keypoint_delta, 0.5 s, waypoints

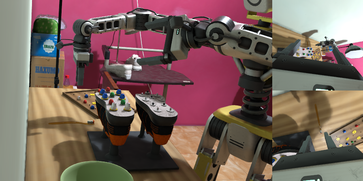R -181 376 1317, 1 100 0, -28 0 96, 45. L 45 140 940, -81 32 49, 10 -75 66, 110. Base. Camera 1350, 3 28 96, 99 -12 0

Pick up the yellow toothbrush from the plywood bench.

R478600505498501500499501500 L500500500 B500500500
